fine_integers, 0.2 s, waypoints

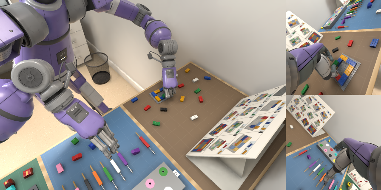R 419 -206 225, 0 0 -100, 100 0 0, 96, tips 15 -12 123, 21 106 124, 4 106 125, -13 107 122. L 443 198 26, 0 1 -100, -61 80 1, 6, tips 18 -31 106, 18 -62 107, 7 -44 74, -10 -40 66. Base. Camera 658 -331 655, -37 55 -75, 85 52 -4
41868,-20582,22531,22208,22210,6,9600,1493,-1202,12307,2112,10563,12425,394,10631,12533,-1255,10666,12163,44262,19794,2582,10045,-29753,-157,640,1792,-3132,10636,1817,-6183,10741,651,-4361,7389,-983,-3985,6588,0,0,0

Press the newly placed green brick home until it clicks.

41864,-20588,22515,22204,22221,6,9600,1492,-1200,12307,2112,10562,12425,393,10631,12533,-1256,10666,12164,44300,19686,2682,3096,-31271,-22,14,1792,-3632,10436,1916,-5583,10541,651,-4361,7089,-983,-3985,6288,8,0,0
